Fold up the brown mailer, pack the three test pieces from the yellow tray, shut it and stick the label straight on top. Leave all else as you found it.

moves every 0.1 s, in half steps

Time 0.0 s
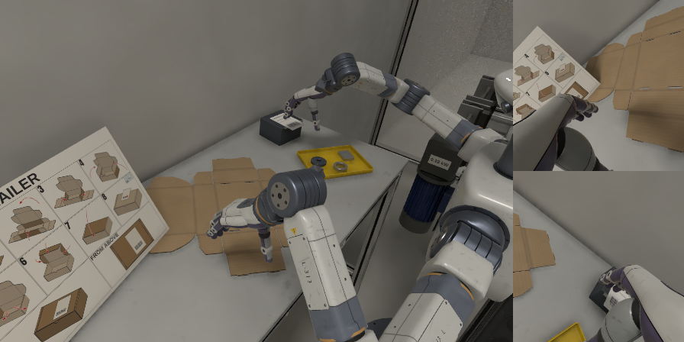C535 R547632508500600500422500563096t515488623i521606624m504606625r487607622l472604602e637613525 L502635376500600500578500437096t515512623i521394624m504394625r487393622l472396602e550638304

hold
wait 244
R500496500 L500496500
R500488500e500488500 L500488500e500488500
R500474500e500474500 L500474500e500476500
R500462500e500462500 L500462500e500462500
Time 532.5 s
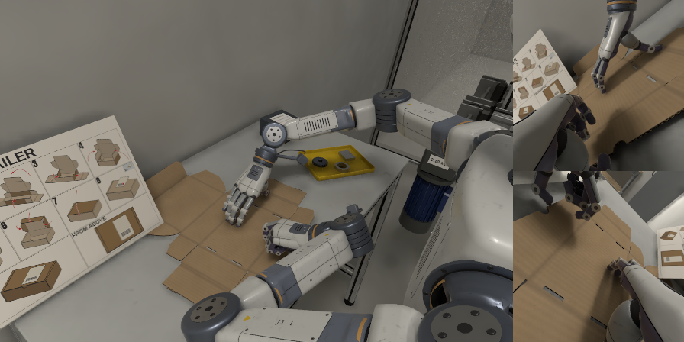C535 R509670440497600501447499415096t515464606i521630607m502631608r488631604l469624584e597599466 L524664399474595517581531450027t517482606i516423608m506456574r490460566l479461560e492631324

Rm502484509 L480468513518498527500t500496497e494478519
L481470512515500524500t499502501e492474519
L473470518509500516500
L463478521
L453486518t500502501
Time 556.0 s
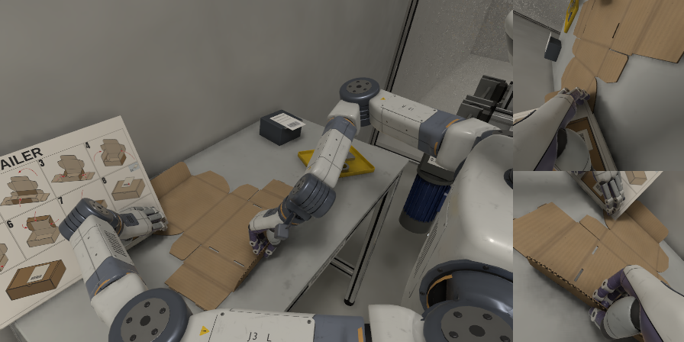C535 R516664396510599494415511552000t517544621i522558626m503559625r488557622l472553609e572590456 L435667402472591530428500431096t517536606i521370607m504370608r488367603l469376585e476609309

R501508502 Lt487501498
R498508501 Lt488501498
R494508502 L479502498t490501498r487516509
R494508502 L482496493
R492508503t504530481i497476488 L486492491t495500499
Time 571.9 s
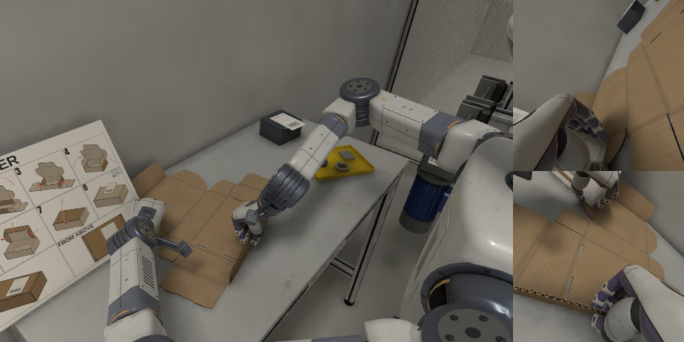C535 R506664403512599491422515561000t512537623i520547622m504553623r487555621l472556610e570590455 L445663414478587544485542410028t502486623i521451621m504435626r489426623l477409607e475615297

Lt514471496i500496502m500507498r499505498
Lt514472496
hold
Lt514473496i500499500r499504499
Lt514472496m500507497
Lt514469495i500501499r499505498
Lt515466494i500503499m500509497
Lt515464492i500504498m500509496r499506498
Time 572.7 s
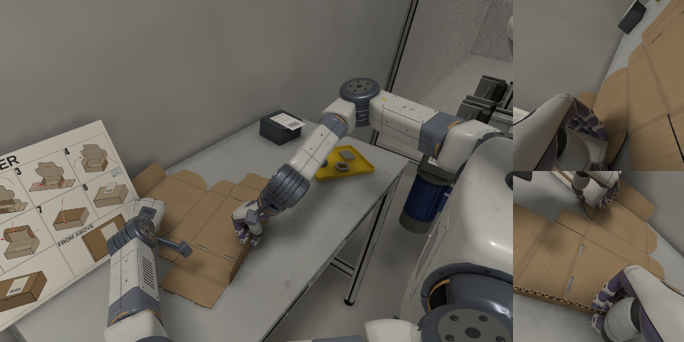C535 R506664403511599491422515561000t512537623i519547622m504553623r487555621l472556610e570590455 L445663414478587545485542411029t502485623i521448622m504435626r488425622l477409607e475615297

Lt515463492r499505498
Lt515464492
hold
Rm501492496l500496499 Lt515465493i500500501r499505499
hold
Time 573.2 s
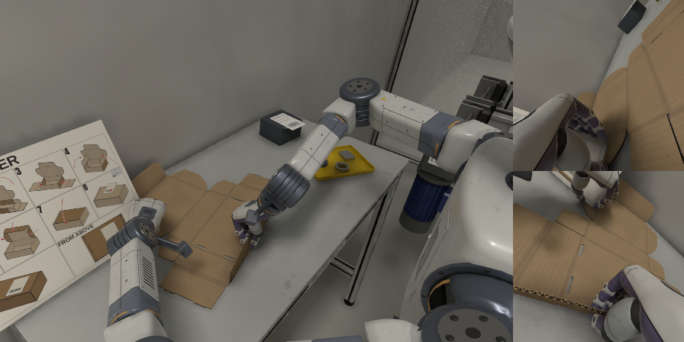C535 R506664403511599491422515561000t512537623i519547622m505552623r487555621l472556610e570590455 L445663414478587545485542411027t502485623i521450621m504434626r488425622l477408607e475615297

Lt511475497m500507498r500503499l498505502
L491516504t503493500i500500499m500502499r500501500l499502501
L490514503t500501500i500499499m500499500r500499500l500499500
L490512500t500504500i500496500m500497500r499497500l499497500
L488512497t501505500i500492501m500494499r499495499l499497500
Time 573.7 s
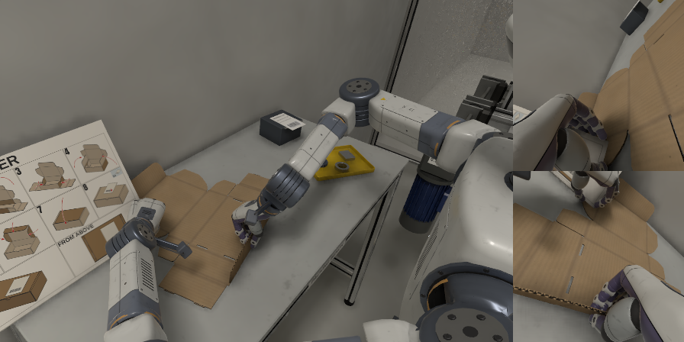C535 R506664403512599491422515561000t512537623i519547622m505552622r487555621l472556610e570590455 L445663414479586546486544411031t501485622i521448621m504431626r489422623l478404606e476616296

L488510494t507515501i501474505m500481499r499490500l497494498
L490510493t512516501i500473504m500481498r498487499l496494498
L488508491t514515501i500478502m500489499r498488499l495496499
L493510490t517514501i500489500m500499500r499497499l495499500
L498510491t517513501r499505500l495502501
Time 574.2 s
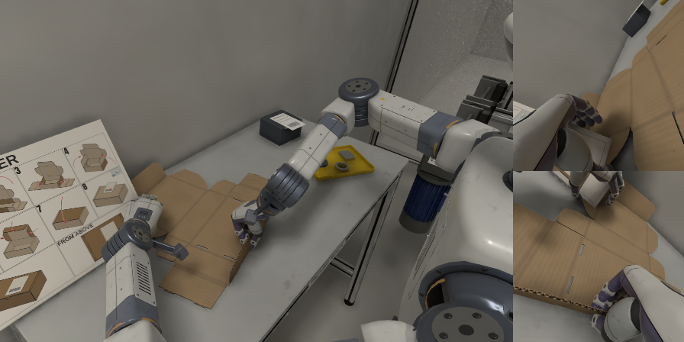C535 R506664403512599491422515561000t512537623i519547622m505552622r487555621l472556610e570590455 L444662413479585548485546412061t510492624i521418625m504414625r488409621l475396602e476618295

L502512493t517513500l494502502
L505512496t515512499l493502502
L506512498t514512499i500499500r500503500l495506504
L509512498t513511499r500503500l495504502
L510510497r500503500l496504502
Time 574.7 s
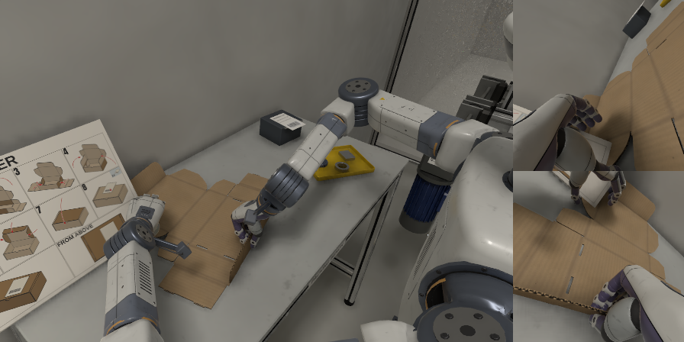C535 R506664403512599491422515561000t512537623i519547622m505552622r487555621l472556610e570590455 L446660413479585548486546412067t518498625i521416625m504415625r487415622l470400605e476616293

L516506488t509508499r500501500l497503501
L522496483t507507499l498503502e491474474
L524490479t504505499r500499500l502502501
L526482481l504501501
L526478481t493493501l504503501
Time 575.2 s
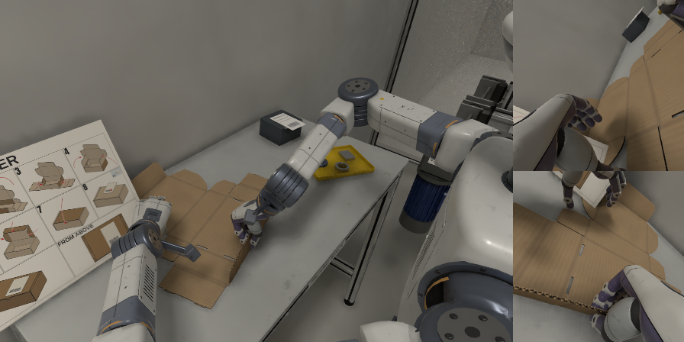C535 R506664403512599491422515561000t512536623i519547622m505552622r487555621l472556610e570590455 L451658409480585548487546412073t525504624i521416625m504415625r487415622l471403606e473609288

L522478483t491488501l502505502
L514488489t492488501l501505502
Lt496493500l499503501
hold
hold
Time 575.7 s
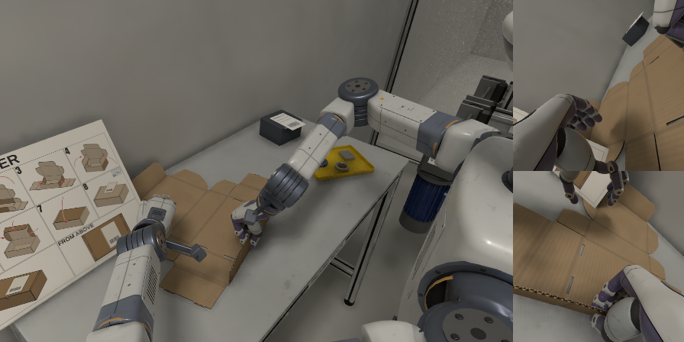C535 R506664403512599490422515561000t512537623i519547622m505552622r487555621l472556610e570590455 L454655407480585548487546412060t516491625i521416625m504415625r487415622l472411609e472603285

Ll500501500
Ll501502500
Ll501502500
L498502504
hold
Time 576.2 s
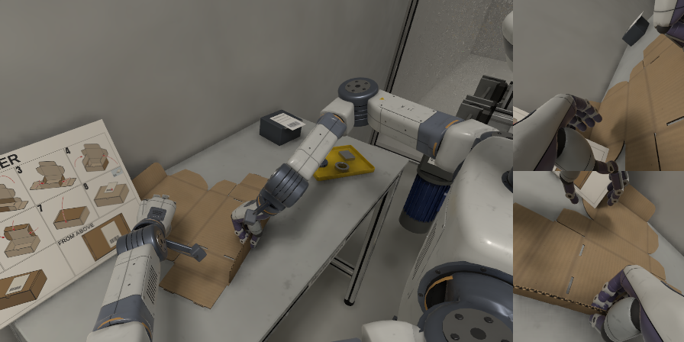C535 R506664403512599491422515561000t512537623i519547622m505552622r487555621l471556610e570590455 L454655407480585548487546412060t516491625i521416625m504415625r487415622l473413609e472604285

hold
hold
hold
hold
hold
hold
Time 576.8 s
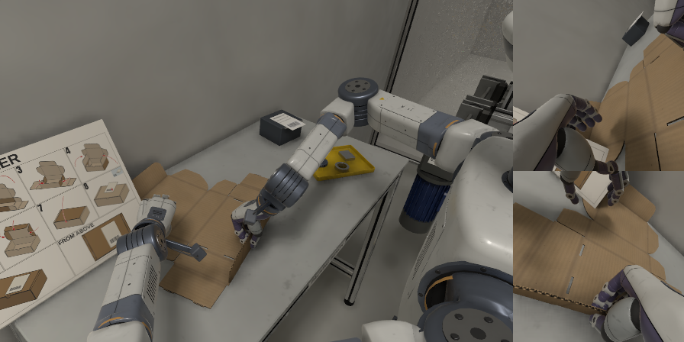C535 R506664403512599490422515561000t512537623i519547622m505552622r487555621l471556610e570590455 L454655407480585548487546412060t516491625i521416625m504415625r487415622l473413609e472604285

L501500494497494500500t499495500i500507501m500506500r500506500l500506500e494472499
L506496488498492497500t499489500i500513501m500512500r500512500l500512500e492458496
R500508503500502500500 L516494485498492494500t500489500i500512500m500512500r500512500l500512500e498484484
L518496484498492494500t500489500i500506500m500505500r500505500l500504500e508530471
L511498482496490495500t500497500i500504500m500505500r500505500l500504500e513550468
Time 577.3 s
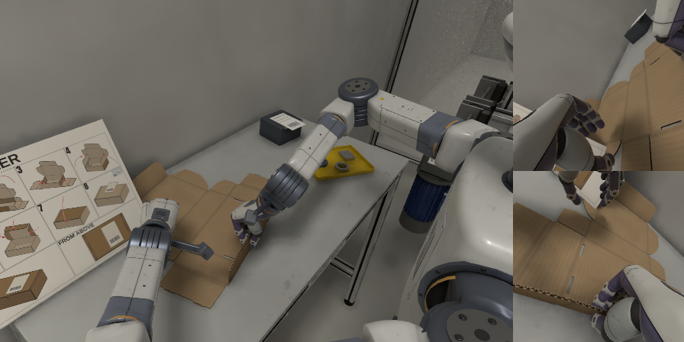C535 R506664403512599491422515561000t512537623i519547622m505551622r487555621l471556610e570590455 L456654404480587546493545411036t515479625i521428626m504427625r487427622l473425609e472602283

L507494482496488495500t500497500e514544472
R498508501497500500500 L513494478497486492500t500495499i500505499
L525488464494478489500t500498500i500501500
R498508501498498501500 L533484450492470486500
R500508500500498500500 L535480443491464484500t500501500i500498500
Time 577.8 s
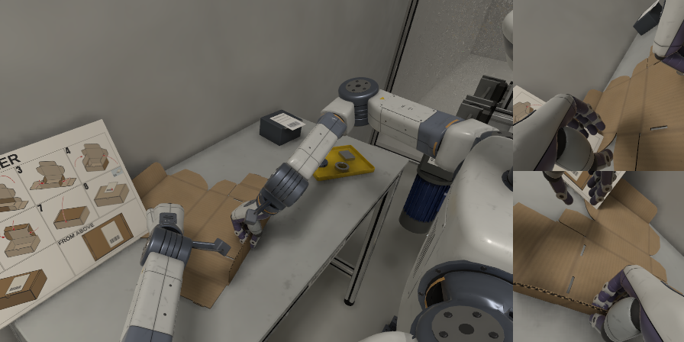C535 R506664403512599491421515559000t512537623i519547622m505551622r487554621l471555610e571590456 L461652396480590538511541409029t515475625i521432626m504431625r487430622l473428609e476612273

R500508500500496500500 L537482442491464484500
R498508501500496500500 L538482444491464484500
R498506501500496500500 L538482444491466484500
R498506501499496498500i500487494r500496499l501497499 L538480444491466484500
L539486445491468484500e502492483
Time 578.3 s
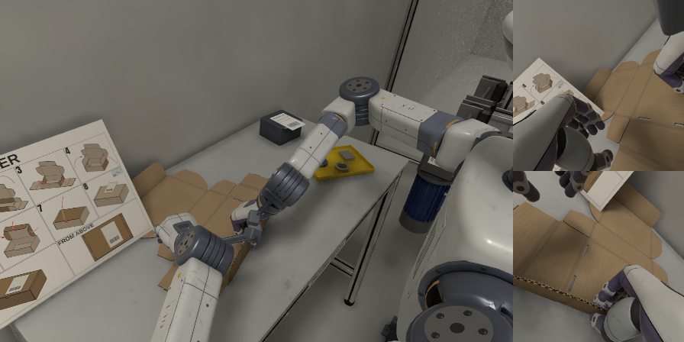C535 R506664403513599492418515555000t513537623i520548622m505551622r487554621l471554610e571589456 L471647380482595526543531415030t515476624i521431625m504431625r487430622l473428609e480616265

R498506501498496501500 L541494451492472486500
R500508500500496500500i499489494 L543504460494480489500
R500508500500496500500 L545516471495490494500
R500508500500496500500 L548528477
R500508500500496500500 L547532479
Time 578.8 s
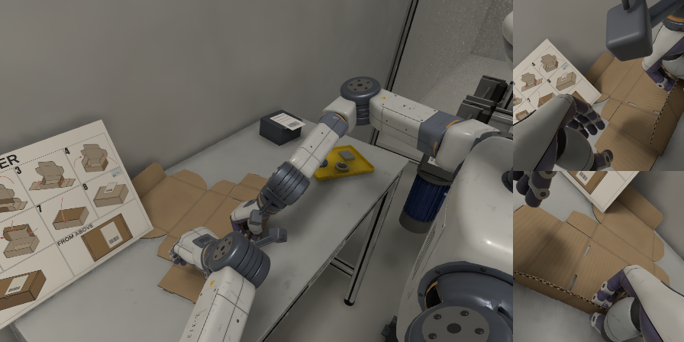C535 R506664403513599492416515552000t513537623i521548623m505551622r487553621l471553609e572590456 L482648371486597520558524422030t515476624i521431625m504431625r487430622l473428609e481617261

R500508500499496498500 L548532481
L547530479
L540530483
L523532490
L506534498
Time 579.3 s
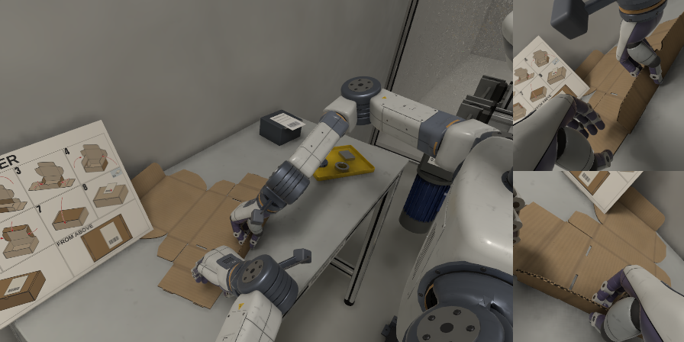C535 R506664403513599492415515550000t513538623i521549623m505551622r487553621l472553609e572589457 L492655366486597520557524422030t515476624i521431625m504431625r487430622l473428609e485622259

L498534501e505506496
L497532502
Rt508537479r501496499l502499500 L497532502
R500508500 L498528501
L500518500
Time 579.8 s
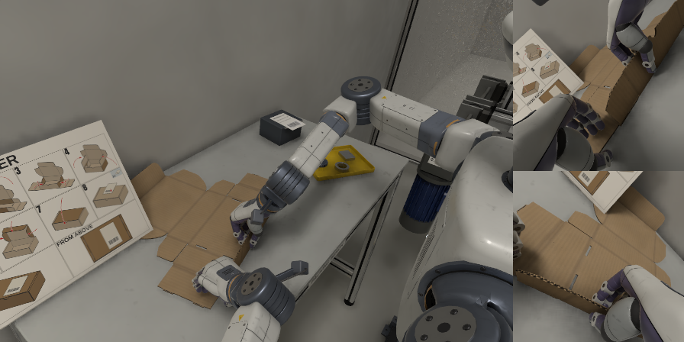C535 R506664403513599492415515550000t513538623i521549623m505551622r487553621l472553610e572589457 L492663366486597519557524422030t515476624i521431625m504431625r487430622l473428609e486624258

hold
hold
L498500501
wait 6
Rt507537479i498487494r501495498l500499499
hold
hold
Ri497489495
hold
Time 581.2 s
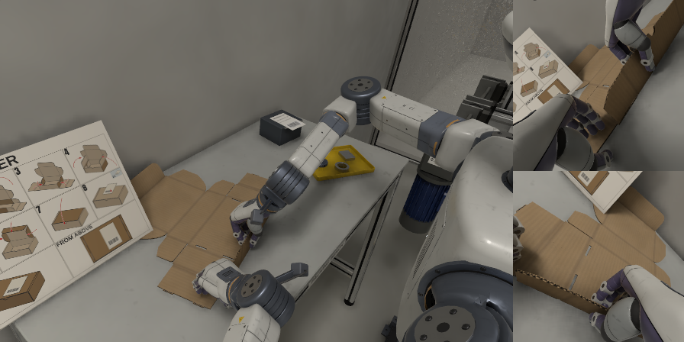C535 R506664403513599492415515550000t513538623i522549623m505551622r488553621l472553609e572589457 L492664366486597519557524422030t515476624i521431625m504431625r487430622l473428609e487624258

Ri498487493
Ri500482490l501500500
hold
Ri499484491l500500501
Ri498485492l499500500 L496504498
